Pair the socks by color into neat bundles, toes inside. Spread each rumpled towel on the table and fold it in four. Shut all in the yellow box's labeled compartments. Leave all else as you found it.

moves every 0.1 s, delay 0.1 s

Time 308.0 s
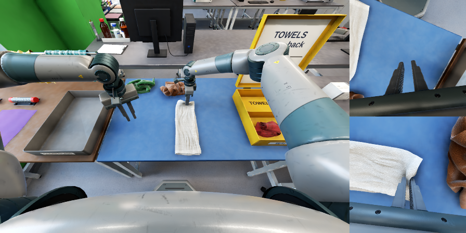C555 R518662388500600497500503600010e576554339 L443624329500600500413500450020e362548307 E500554

R500476487503500500500
R500475486504500500497
R500474482503500500497
R501472480503500500497
R500471477503500500500
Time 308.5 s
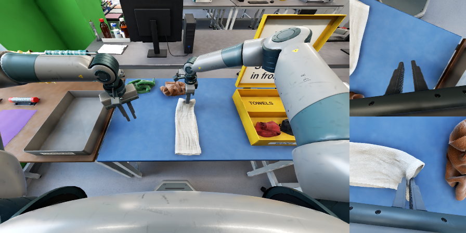C555 R518652382500600503500497600008e581543337 L443624329500600500413500450020e362548307 E500554

R501471475504500500497
R501473472504500500500e510472493
R501475469504500500500e511473492
R501479465503500500500e509475492
R500482463504500500500
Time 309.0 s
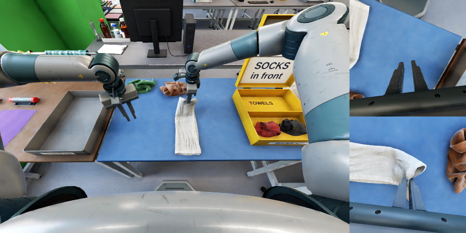C555 R518641372500600509500491600006e587531334 L443624329500600500413500450020e362548307 E500554

R500485459504500500500
R500487457504500500500 L501499499
R501489455504500500497
R501491454504500500500
R500495454504500500500e499489497
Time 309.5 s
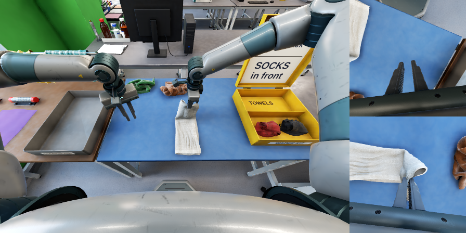C555 R518635355500599515500485599006e590523331 L443623329500600500413500450020e362548307 E500554

R500501455504500500500e496494500
R500507456504500500500e493500503
R500512457503500500500e492507505
R500516459503500500500
R501518461503500500500
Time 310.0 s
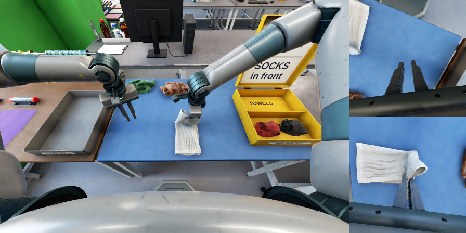C555 R518637337500598521500479598006e587523332 L443624329500600500413500450020e362548308 E500554

R500518464503499500500
R500518467
R500519470502500500500
R501519473e487525509
R501519475e487525508
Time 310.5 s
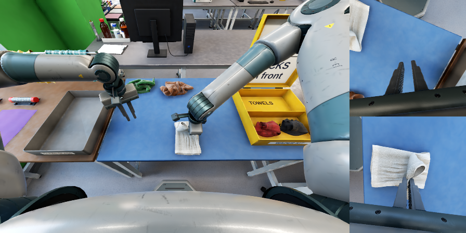C555 R518644323500597524500476597006e582533336 L443623329500600500413500450020e362548308 E500554

R501519477501500500500e487525507
R500520478e489527507
R500520480e491529506
R500519482501500500500e496537504
R501519483e504544502
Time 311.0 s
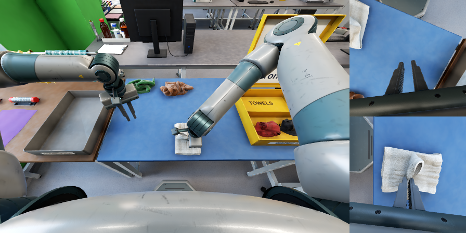C555 R518653314500597525500475597006e577545338 L443624329500600500413500450020e362548308 E500554

R501519485e503541501 Le501501501
R501518486e499533500
R501513490
R501507494501500500500
hold
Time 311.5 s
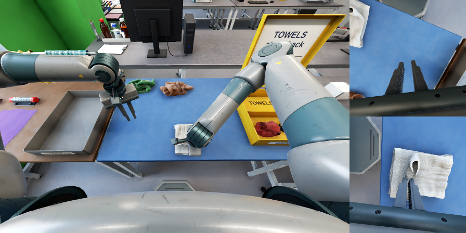C555 R518660309500597526500474597006e577558339 L443623329500600500413500450020e362548308 E500554

hold
hold
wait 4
R500502497e505506500
R500503496e507512499
R500505494e507518498
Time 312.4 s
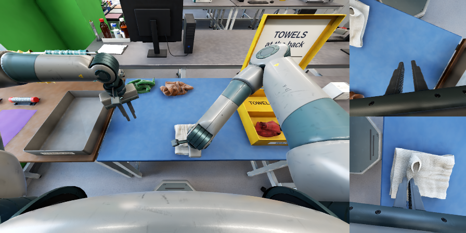C555 R518661308500597526500474597006e577560338 L443624329500600500413500450020e362548308 E500554

R501505494e508518498
R501503495500499500500e507512498
hold
hold
hold
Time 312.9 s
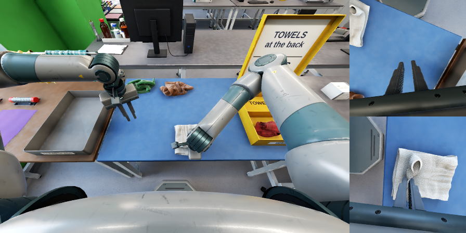C555 R518662307500597526499474597006e579565338 L443624329500600500413500450020e362548308 E500554

R500500499500500500518
hold
hold
hold
hold
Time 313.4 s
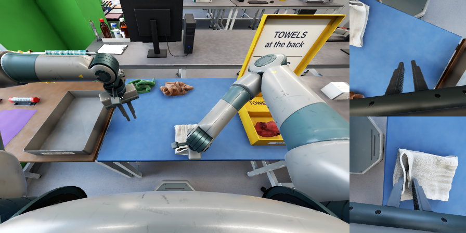C555 R518663307500597526499474597024e579565338 L443624329500600500413500450020e362548308 E500554

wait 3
R501499491496500500500
R501499483493501500500
R501498478489501501500
R501496478487501501500
R501487482485500500500
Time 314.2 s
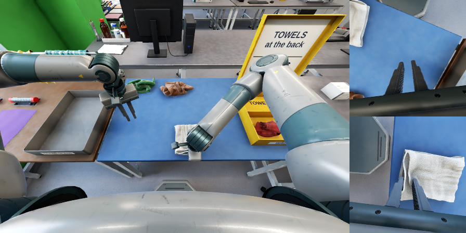C555 R518662301500599516500484599024e581565337 L443624329500600500413500450020e362548308 E500554

R500477487485500500500
R500471493488500500500e514463498 Le502501501
R500471500492500500500
R500474509
R500476518
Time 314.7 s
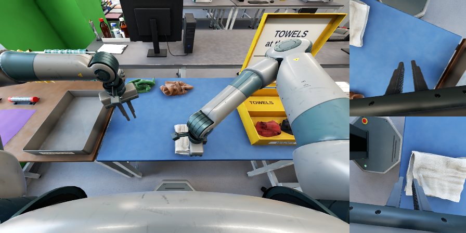C555 R518651299500600500500500600024e586550337 L443622329500600500413500450020e362547308 E500554

R500480527
R500482534e515476493
R501486540e516478493
R501488543e514483493
R500491544e512488495
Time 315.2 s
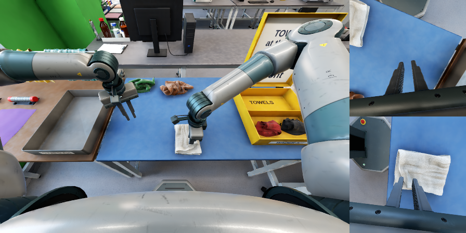C555 R518643313500600500500500600024e592540334 L443622329500600500413500450020e362547307 E500554

R500493543e509492496
R500495542e507495497
R500498538e503498499
R501499527
hold
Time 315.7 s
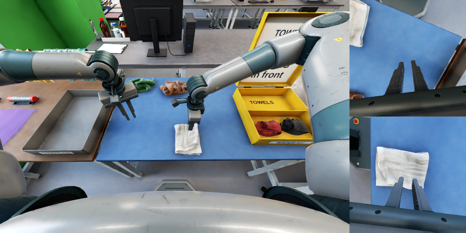C555 R517642330500600500500500600024e594538333 L443622329500600500413500450020e362547307 E500554

R501500503
hold
hold
hold
R501502507499500501526
